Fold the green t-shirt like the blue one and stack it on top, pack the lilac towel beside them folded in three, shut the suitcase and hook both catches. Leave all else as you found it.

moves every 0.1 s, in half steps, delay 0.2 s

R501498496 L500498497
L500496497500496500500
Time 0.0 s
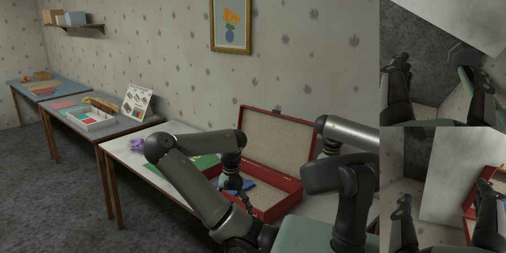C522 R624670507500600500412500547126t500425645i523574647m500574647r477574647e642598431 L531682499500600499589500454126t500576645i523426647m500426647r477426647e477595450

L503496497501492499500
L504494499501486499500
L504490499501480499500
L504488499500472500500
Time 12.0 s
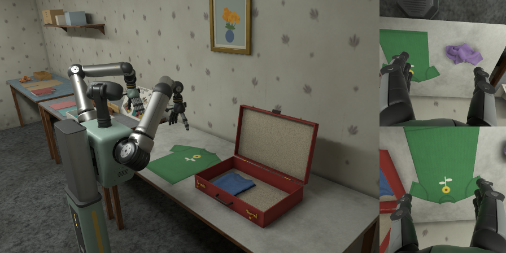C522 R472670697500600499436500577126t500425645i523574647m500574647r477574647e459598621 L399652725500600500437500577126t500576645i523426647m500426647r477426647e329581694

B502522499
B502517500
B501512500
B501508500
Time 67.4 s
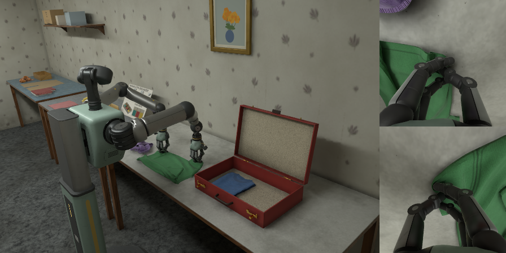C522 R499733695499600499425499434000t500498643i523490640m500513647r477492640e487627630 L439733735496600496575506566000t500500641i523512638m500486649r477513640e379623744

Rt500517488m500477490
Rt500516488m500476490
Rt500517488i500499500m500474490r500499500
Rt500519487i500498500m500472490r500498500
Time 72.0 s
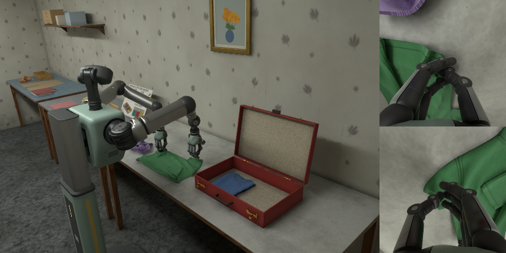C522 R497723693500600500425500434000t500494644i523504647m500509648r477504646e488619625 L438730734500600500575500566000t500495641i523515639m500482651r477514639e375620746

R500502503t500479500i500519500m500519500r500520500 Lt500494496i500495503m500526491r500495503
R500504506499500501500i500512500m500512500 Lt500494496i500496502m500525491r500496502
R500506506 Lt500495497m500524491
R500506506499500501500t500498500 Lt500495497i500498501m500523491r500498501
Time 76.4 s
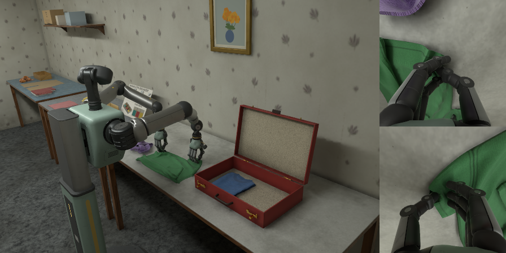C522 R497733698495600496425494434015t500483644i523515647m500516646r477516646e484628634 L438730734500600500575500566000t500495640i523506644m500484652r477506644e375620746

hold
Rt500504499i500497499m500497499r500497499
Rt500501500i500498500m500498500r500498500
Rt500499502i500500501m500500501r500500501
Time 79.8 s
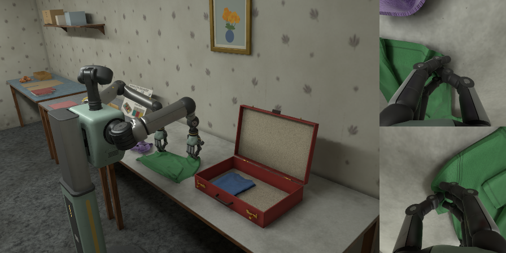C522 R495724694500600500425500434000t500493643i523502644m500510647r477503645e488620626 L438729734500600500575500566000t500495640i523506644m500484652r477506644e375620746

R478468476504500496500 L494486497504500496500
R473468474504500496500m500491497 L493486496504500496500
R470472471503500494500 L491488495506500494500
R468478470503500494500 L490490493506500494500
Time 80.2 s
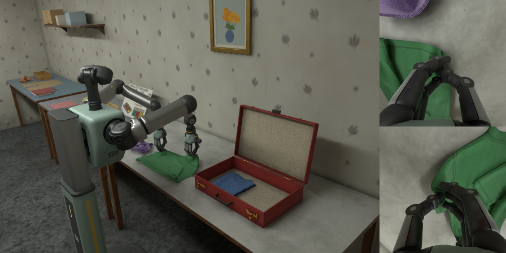C522 R490718690503600503425504434000t500493643i523502644m500511647r477503645e491614619 L437727734503600503575496566000t500495640i523506644m500484652r477506644e372618747

R465478467506500494500i500499500 L487490493506500494500
R464482465506500494500 L486492492506500494500e486490503
R464488465506500494500 L487494490504500493500
R463494467506500494500 L487496490506500494500
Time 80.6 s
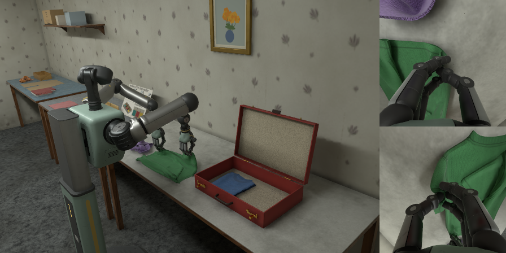C522 R484713684508599507425510434000t500493643i523502645m500510647r477503645e493610612 L435725733507600507575490566000t500495640i523506644m500484652r477506644e368616747

R463502467507500493500 L486498492507500493500
R463508467507500493500 L484500490507500493500
R463516467507500493500 L486502489507500493500
R464522468505500491500 L486504489508500491500
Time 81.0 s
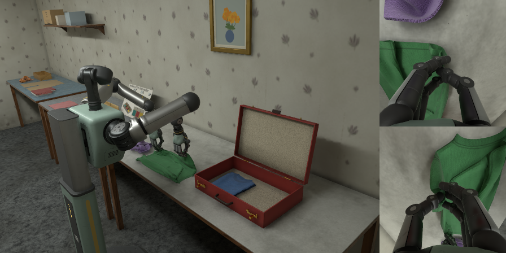C522 R476712677513599512426517435000t500493643i523502644m500510647r477503645e494610608 L432724731513599511574483565000t500495640i523506644m500484652r477505644e365616749

R467524471505500491500 L486504489508500491500
R470526474507500493500 L486506489505500491500
R473530477508500491500 L484508490505500491500
R474532478507500493500 L484508490508500491500e490520507
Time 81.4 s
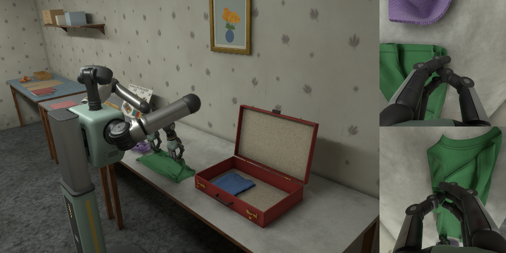C522 R469717670519597516427525436000t500493643i523502644m500510647r477502645e495612609 L429725729519597516573475564000t500495640i523506644m500484652r477505644e362616749

R478532482505500491500e495516526 L487506490507500493500e492526509
R486526486504500493500 L491504492506500494500e493522507
R490520490504500496500 L491504495504500496500
R493512493
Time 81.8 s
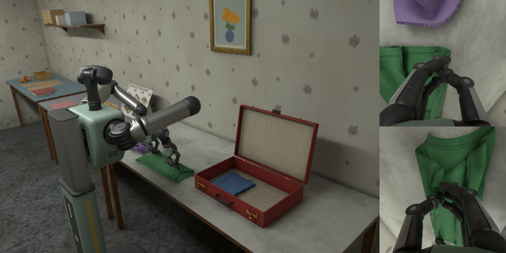C522 R464724666524595521429532438000t500493643i523502644m500510647r477502645e494616614 L427727727524595521571468562000t500495640i523506644m500484652r477505644e360621751

hold
R499500496
hold
hold
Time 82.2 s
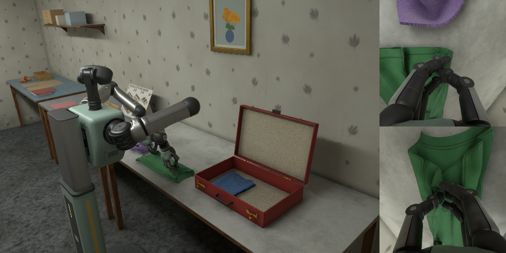C522 R463727666525594522429534438000t500493643i523502644m500510647r477502645e494617615 L426728727525594522571466562000t500495640i523506644m500484652r477505644e360621751

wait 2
R499500499503500497500 L491500492507500493500
R497500497506500494500 L486500486514500486500
R496500496507500493500 L483500483515500481500
R496500496505500491500 L484500485514500483500e503522503
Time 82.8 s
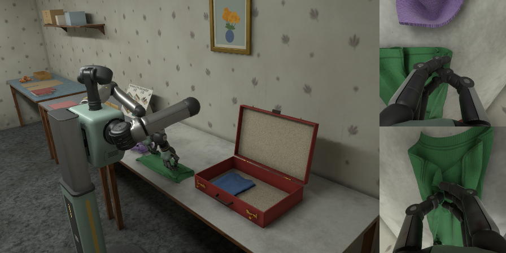C522 R463727666527593524430536439000t500493643i523502644m500510647r477502645e494618615 L425728726529592525570462561000t500495640i523506644m500484652r477505644e360622751

L490500490510500490500e503522503
R499500499501500499500 Le501512501
hold
hold
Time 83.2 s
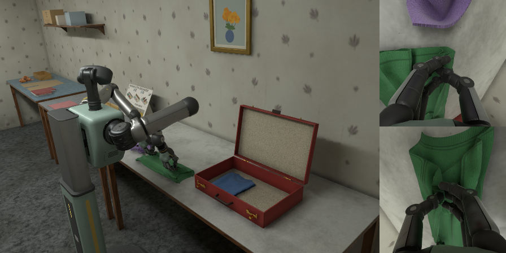C522 R463727665531591526431540440000t500493643i523502644m500510647r477502645e493618618 L423728724537587533566450557000t500495640i523506644m500484652r477505644e360625752

hold
hold
R497498497497500503500t500505497i500502500m500493497r500501500 L497498497497500503500t500501501i500497501m500519492r500497501
R497500494494500506500t500495500i500511502m500502499r500510502 L496498496494500506500t500513503i500486503m500509494r500487502
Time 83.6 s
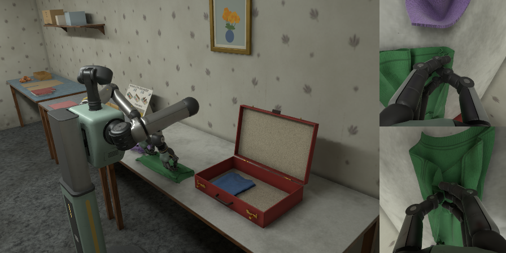C522 R463727665530591527431541440000t500493643i523502644m500510647r477502645e493618618 L423728724537587533566450557000t500495640i523506644m500484652r477505644e360625752

R497500494492500509500t500484501i500520502m500511499r500519502 L496498493490500510500t500526504i500480502m500494496r500476502
R493500493490500513500t500481502i500520502m500515500r500520502 L494498492488500513500t500529504i500478501m500490496
R493498493490500513500t500484502i500515501r500515501 L491498492488500516500t500526503i500481501m500489497r500481501
R493498493490500513500r500508500 L491498492488500516500t500513501i500487501m500494498
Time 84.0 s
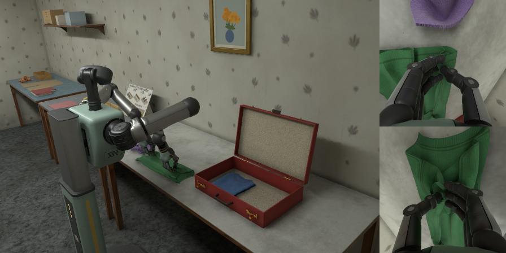C522 R462727664524595521429532438018t500482644i523518646m500518646r477517647e494618615 L422728723531591527569459560014t500513644i523489646m500481648r477487646e359624752

R493500493488500513500 L494498492488500516500m500499499
R493500493488500513500t500498500 L493498493486500514500t500501500
R493500493489500514500 L493498493485500516500
R493498493489500514500 L493498493488500516500
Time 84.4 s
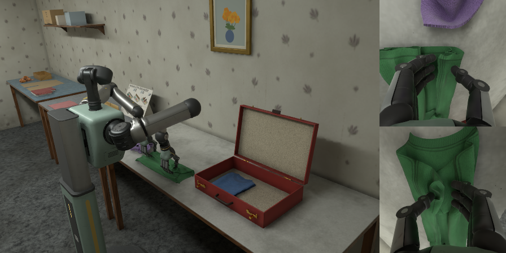C522 R460728663515598513426520435034t500474645i523525647m500525647r477525647e495618612 L420728722520596517573473563032t500526645i523477647m500476646r477476647e358623752

R494498494492500511500 L494498492490500513500e513492496
R494498494493500507500 L496500493492500509500
hold
hold
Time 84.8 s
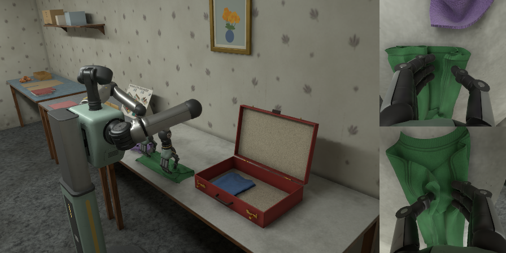C522 R459728662507600506425509434034t500473645i523525647m500525647r477525647e496619610 L419728720511599509575486565032t500526645i523477647m500476646r477476647e360622751

hold
R496500496500500503500 L499498499
R493502493497500506500
R488502489492500509500
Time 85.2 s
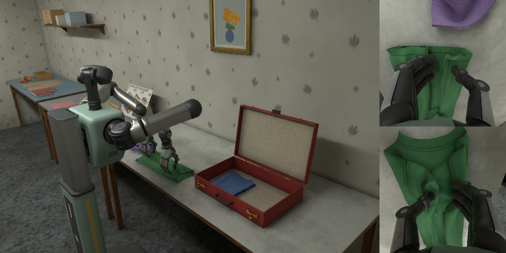C522 R458728662506600505425508434034t500473645i523525647m500525647r477525647e496619610 L419728720511599509575486565032t500526645i523477647m500476646r477476647e359622751

R486502486490500510500
R484502485490500513500e499504501
R483502483490500513500
R483500483492500509500
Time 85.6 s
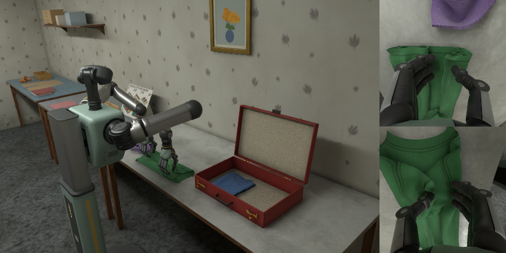C522 R455728659498600499425498434034t500473645i523525647m500525647r477525647e496620610 L419728720511599509575486565032t500526645i523477647m500476646r477476647e359622751

R483500483493500507500
R481498485494500506500
R481498485494502506500
R486498486496500504500
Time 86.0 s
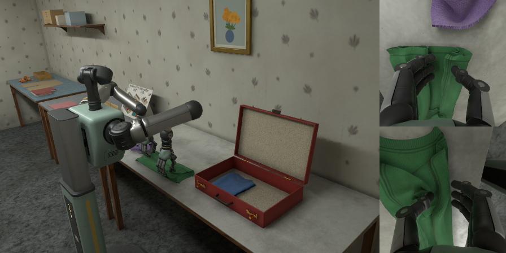C522 R452729656493599493425490434034t500473645i523525647m500525647r477525647e497620610 L419728720511599509575486565032t500526645i523477647m500476646r477476647e359622751

R490498490499500504500
R494498494
hold
hold
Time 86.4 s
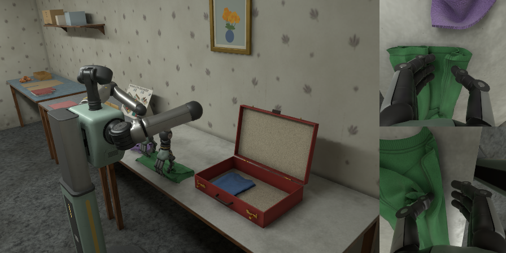C522 R449728654489599491425486435034t500473645i523525647m500525647r477525647e497621609 L419728720511599509575486565032t500526645i523477647m500476646r477476647e359622751

R496486496500500497500 L499486499497500503500t500501500i500499500m500499500r500499500
R494472494503500494500t500496500i500503500m500504500r500504500 L497470497494500506500t500504500i500495500m500495500r500496500
R493456493507500493500t500493500i500507500m500507500r500507500 L497456497493500510500t500507500i500492500m500492500r500492500
R496448493508500491500t500490500i500510500m500510500r500510500 L497448497493500510500t500510500i500489500m500490500r500490500
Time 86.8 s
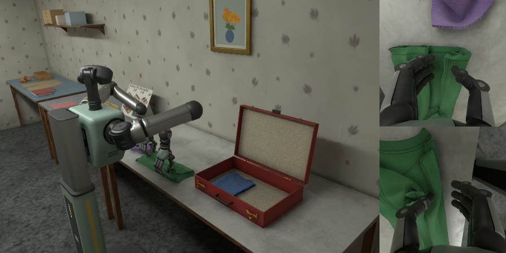C522 R449726653491599492425488435036t500473645i523526647m500526647r477526647e497619609 L419725720509599507575489565034t500527645i523475647m500475646r477475647e359620751

R501444499507500493500t500490500i500510500m500509500r500509500e493456485 L499442496493500507500t500510500i500490500m500490500r500490500
R509444503504500496500 L494444500t500508500i500493500
R516446507503500497500 L492446503497500503500
R521448509503500497500r500502500 L489448506497500503500
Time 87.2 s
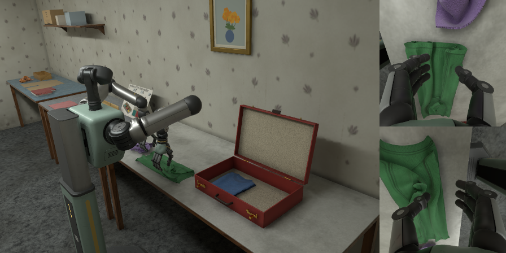C522 R450714653496600497425495434055t500463645i523536647m500536647r477536647e496610605 L418714720503600502575496566055t500537645i523464647m500464647r477464647e356614750

R530450512503500497500 L487450507499500504500e481468493
R536452515503500497500 L486452509499500504500e483460489
R531460514501500496500 L487460507497500503500e484464488
R524472509501500496500 L492472506e487472490
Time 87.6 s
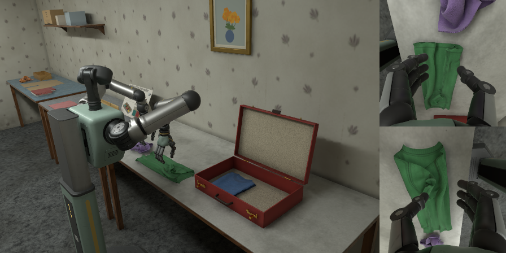C522 R456703656498600499425498434058t500461645i523538647m500537647r477537647e495604599 L415703722501600501575499566059t500539645i523463647m500463646r477463647e351607749

R513486507 L494486503e497488494
hold
hold
hold
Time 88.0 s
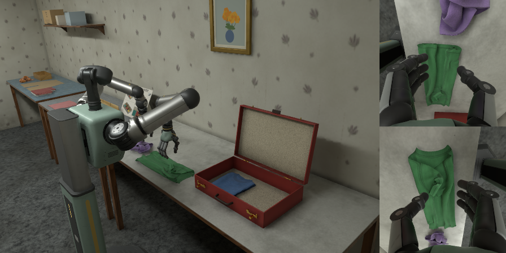C522 R459700658500600500425500434058t500461645i523538647m500537647r477537647e494602598 L414700723500600500575500566059t500539645i523463647m500463646r477463647e349603748

B500501500
B500509500
L499498499 B500524501
B500539501
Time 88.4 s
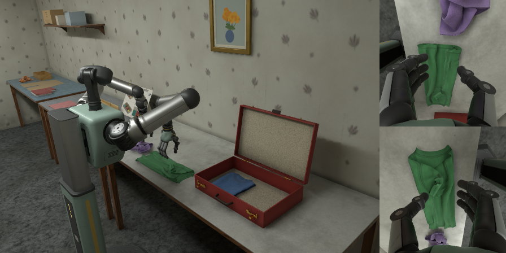C522 R459700658500600500425500434058t500461645i523538647m500537647r477537647e493602599 L414700723500600500575500566059t500539645i523463647m500463646r477463647e348603749

B500548502
B500550502
L499498499500500500500 B500545502
L505496491 B500532501
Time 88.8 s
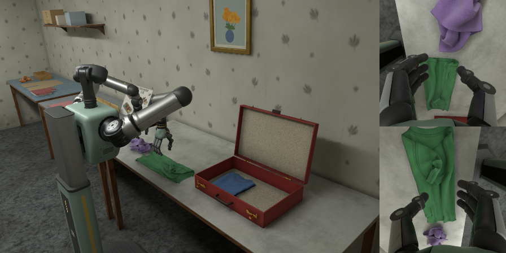C522 R445700674500600500425500434058t500461645i523538647m500537647r477537647e481602615 L400700739500600499575500566059t500539645i523463647m500463646r477463647e335604763

R507500490 B500514500
hold
hold
hold
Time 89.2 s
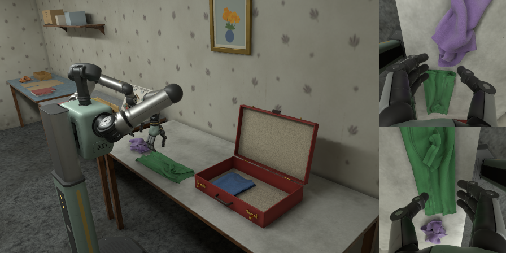C522 R440700681500600500425500434058t500461645i523538647m500537647r477537647e475602620 L394700745500600500575500566059t500539645i523463647m500463646r477463647e330603769

hold
hold
hold
hold
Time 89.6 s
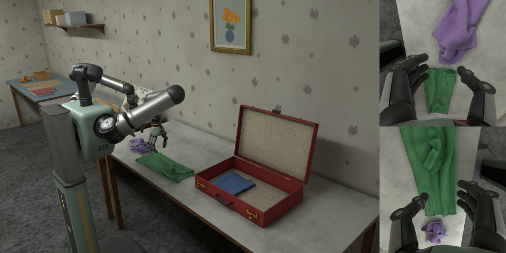C522 R440700680500600500425500434058t500461645i523538647m500537647r477537647e475602621 L395700745500600500575500566059t500539645i523463647m500463646r477463647e330603769

hold
hold
R501498504500496500500t500501500i500499500m500499500r500499500 L498498493500496500500t500499500i500501500m500501500r500501500
R504498513500490500500t500505500i500495500m500495500r500495500 L498498487500490500500t500495500i500505500m500504500r500505500
